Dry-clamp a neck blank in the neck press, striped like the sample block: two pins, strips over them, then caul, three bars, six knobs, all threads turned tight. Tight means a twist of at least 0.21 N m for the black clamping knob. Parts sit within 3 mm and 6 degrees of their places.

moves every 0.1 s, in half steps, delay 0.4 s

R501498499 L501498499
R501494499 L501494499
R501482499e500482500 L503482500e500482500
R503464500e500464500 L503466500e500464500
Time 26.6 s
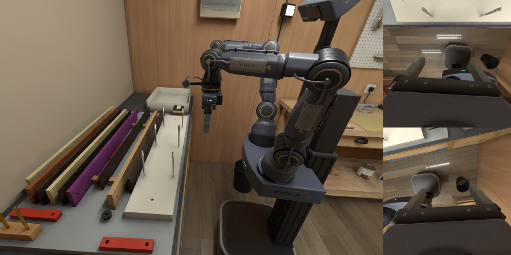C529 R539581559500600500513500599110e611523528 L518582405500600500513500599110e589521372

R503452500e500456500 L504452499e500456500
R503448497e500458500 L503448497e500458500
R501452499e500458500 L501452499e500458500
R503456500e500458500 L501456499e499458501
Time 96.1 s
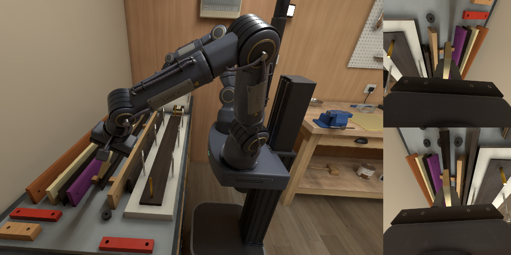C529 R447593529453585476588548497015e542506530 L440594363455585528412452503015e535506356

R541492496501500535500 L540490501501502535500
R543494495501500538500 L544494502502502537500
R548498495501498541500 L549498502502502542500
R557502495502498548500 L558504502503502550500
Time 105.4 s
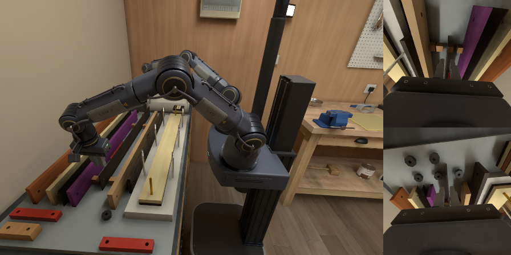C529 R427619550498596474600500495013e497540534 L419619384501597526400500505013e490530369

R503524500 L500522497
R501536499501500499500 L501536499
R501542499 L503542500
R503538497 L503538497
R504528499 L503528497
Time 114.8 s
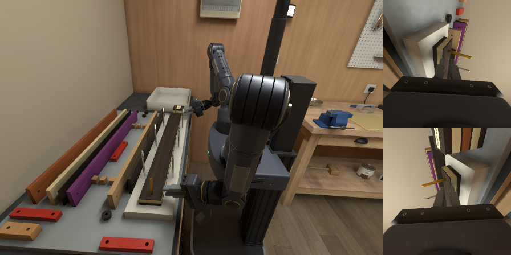C529 R489625528408533478534594499013e538529556 L483625361410533529466406502013e531529328

R472410538483472480500 L469412466514528480500
R444408529483470480500 L445408475516530479500
R421420513483472483500 L421420493514528480500
R402428500485474484500 L402428505513526482500
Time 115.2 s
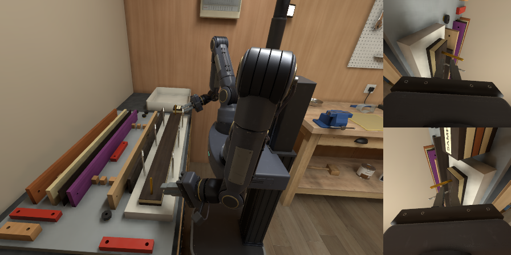C529 R488618531413539470541591498017e541519548 L481617357415538536459409501013e535519336

R394438494489478486500 L395438512510522485500
R388464491497488491500 L389464518502512490500
R379490487506498497500 L379488522494502497500
R374510485513508499500 L375508523487492498500
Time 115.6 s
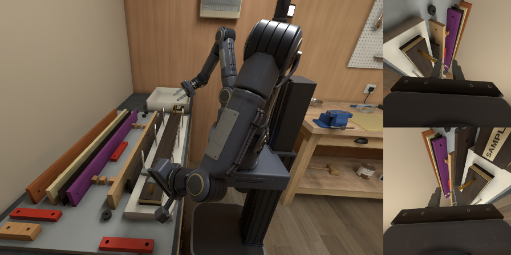C529 R471597537430546445555583499031e545508534 L464597353434545559445416503031e539508350

R376520486518516496500 L377520522482484498500
R379524489523524492500 L381526521476478495500
R377526491527530488500 L381528518472470491500
R381530492533534482500 L381530515468464484500
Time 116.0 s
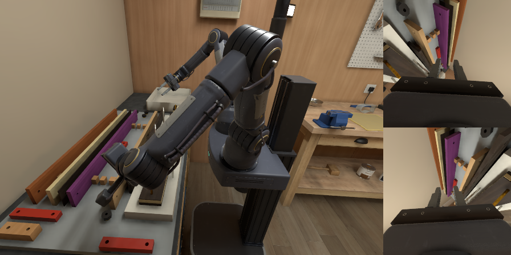C529 R448593535435550443559581503031e537511536 L441593357439550562441419507031e531511348

R383530494536538479500 L382530513464462480500
R390530498536540477500 L391530511461460480500
R395528501537540475500 L398530507459460478500
R405532503536536477500 L407534504464464480500
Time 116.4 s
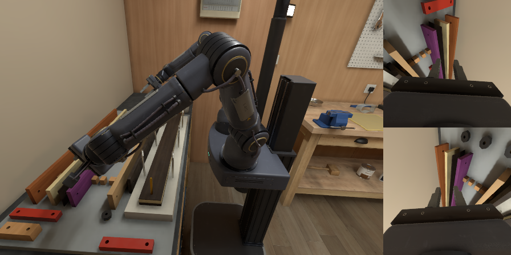C529 R421598532432564464566575507031e524515533 L415598362434563540435425511031e518515352

R414546503530532479500 L414546503469468482500
R424560504524526482500 L424558499475472483500
R441562505519520485500 L441560496480478486500
R460552505513516487500 L461552494486484488500
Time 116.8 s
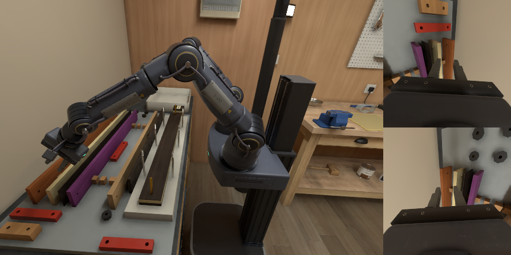C529 R396605532440580502580560504031e500521509 L390605365440580502421440511031e496521378

R483528505 L483528497492492494500
hold
hold
hold
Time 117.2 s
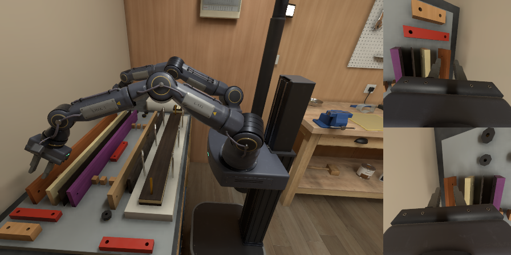C529 R380617532454585525588548498031e481546492 L374617365452585478413452505031e478545398

hold
hold
hold
hold
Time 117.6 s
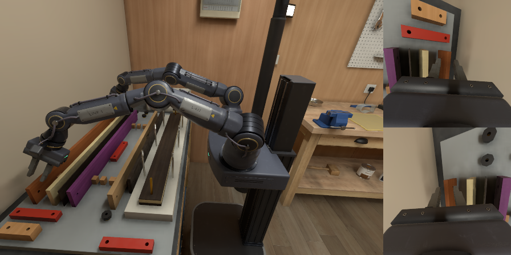C529 R379619533456586527588547497031e478553492 L373619365454585475412453504031e475552398

hold
R504498499
R506496497
hold
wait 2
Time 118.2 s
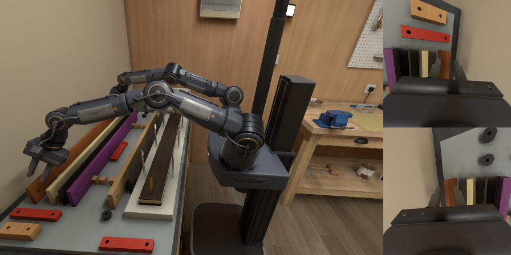C529 R379619533456586527588547497031e478553492 L373619365454585475412453504031e475552398

R497510500501502501500 L496510499
R492524500 L489522500501500501500
R483536500 L482536501
R480542500 L479540501
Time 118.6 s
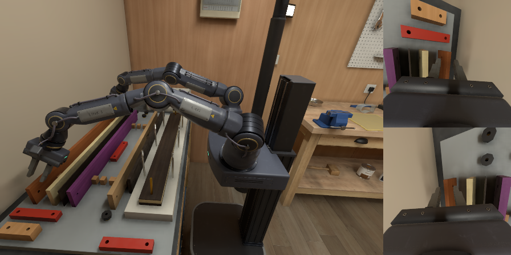C529 R379619533456586527588547497031e478553492 L373619365454585475412453504031e475552398

R483536500 L483536500
R489526500500500500492 L489526500500500500492
R496512501 L494514500
R499504501 L497504500
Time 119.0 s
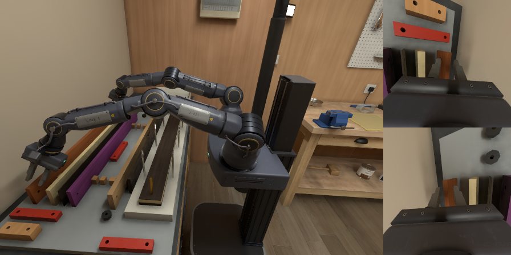C529 R376625533456585528588547496031e476559493 L369625365453585476412453504031e473559396

R500498500
hold
R503498500500500503492 L501496501500500503492
hold
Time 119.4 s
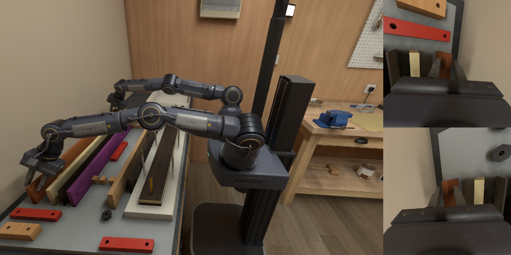C529 R373630533456585528588547496031e475568497 L366630365454585476412453504031e471569392

hold
L497498500
R497500500500500503492 L497498500500500503492
hold
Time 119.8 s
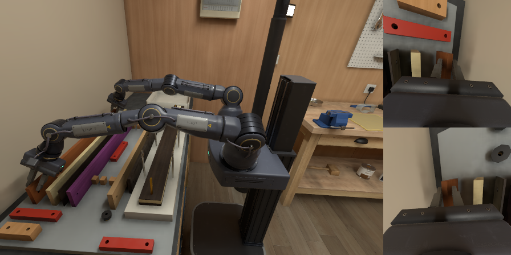C529 R373630533456586528589546496023e474569498 L367630365454586476411454503023e470571391

hold
R497496511 L497496511
R498494521 L497492523
R497492528 L497490528
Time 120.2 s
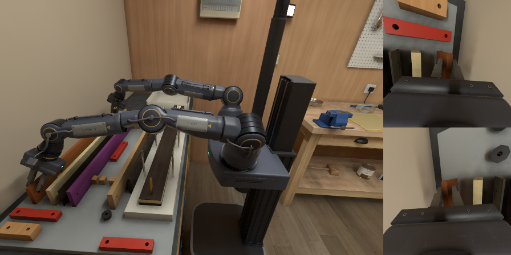C529 R373630533457586528589545497023e474570498 L367630365455586476411455504023e470572390

R495490518 L495488518
R494486500 L494486500
R493484481 L493484481
R494482467 L494482467
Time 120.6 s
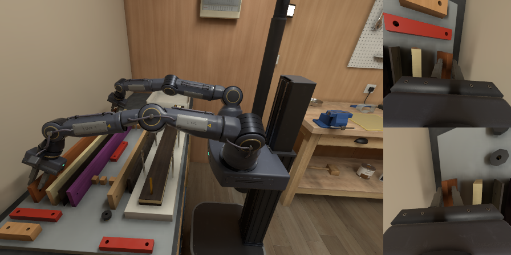C529 R374630536458586527589545497022e474571500 L367630367456586476411455504022e470570393

R495484466 L494484465
R495486472 L495484472
R497486483 L495484483
R497484503 L497484503
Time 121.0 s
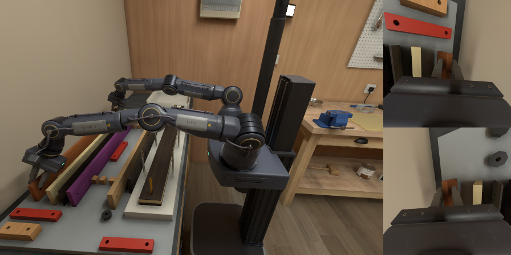C529 R374629534458586527589545496022e475570500 L367629366456587476410456504022e470571392

R498484521 L498482521
R499482534 L499480534
R501482535 L501482535
R502482528 L502482528
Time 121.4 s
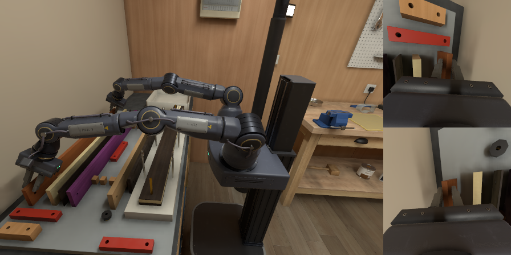C529 R374628529458586528589545497022e475567495 L367628361456587476410456504022e470571388

R503482517 L504482518
R507480499500500506492 L506480500500500506492
R510478482 L510480482
R516478473e508462462 L516478473
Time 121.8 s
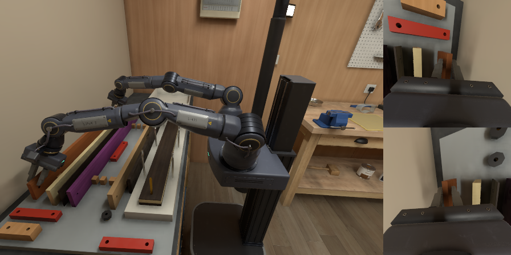C529 R375626536458586527589545497021e475565499 L368625368456586476411455504021e471565394

R523478475e511460459 L522478476
R521476488501500501493 L523476489500500503493
R521470502 L523470503e510472519
R531440506 L531438506
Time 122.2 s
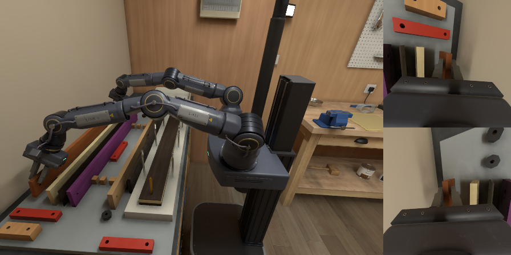C529 R376623534457586527589546497019e476560496 L370623366455586476411454504019e472560396

R547410502500500503494 L547408502500500503494
R569410497500500508500 L567410497500500508500
R585436496501500513500 L584438497501500513500
R595458497494496517500 L596458496507504516500
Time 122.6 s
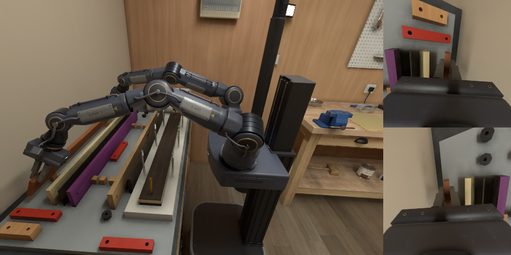C529 R381618533456585528588547497014e478552490 L374618364454585476412453504014e475552398

R609466498484490521500 L608464496518510519500
R616470496478484521500 L617470498524516519500
R615470495478482521500 L616472496524516519500
R609472495478484521500 L609474498522518520500
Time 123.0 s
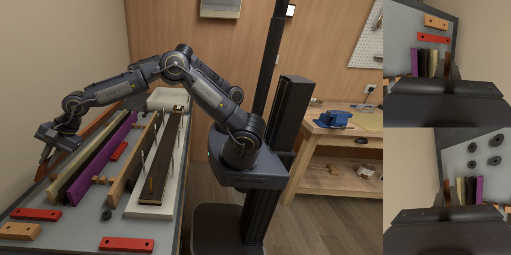C529 R396602532450582527585553497014e490530485 L389602364447582477416447503014e487530403

R598474495483484519500 L598472497518516519500
R591476496484484518500e610486597 L591474499517516517500e605486401
R586476497486484517500e601494567 L586474500517516517500e596492430
R582476496486484517500e588496537 L582476499515516516500e584494460
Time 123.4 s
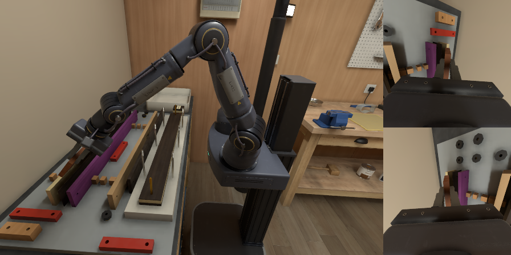C529 R420596531434575509575566497014e516507502 L413596363434575496425434503014e512508384

R586478494487482518500 L585476499515518519500
R598478495485480525500 L598476497515520524500
R602482493488480531500 L602480499514518531500
R595494495495488538500 L595494500508512537500
